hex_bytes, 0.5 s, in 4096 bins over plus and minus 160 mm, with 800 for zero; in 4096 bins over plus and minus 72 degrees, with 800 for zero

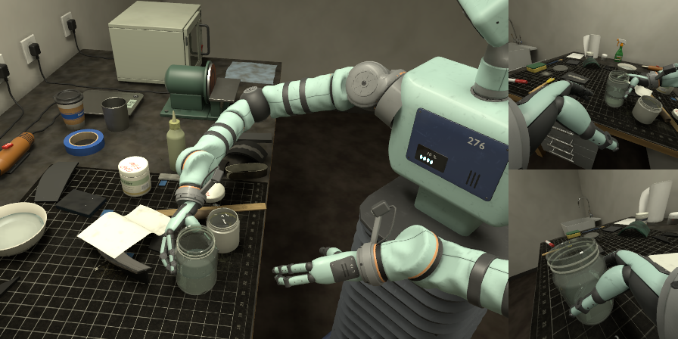R -99 620 545, 47 59 -66, -81 0 -59, 77, tips 13 -6 105, 17 86 105, 3 81 107. L 101 551 482, -41 62 67, 85 0 53, 81, tips 13 10 103, 18 -89 104, 4 -89 105. Camera 687, 2 59 81, 100 -3 0

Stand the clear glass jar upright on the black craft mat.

7CB7FE8168008008003BF7FE80B7F480080080080080080080080080080080080001E800800800800800800800800800
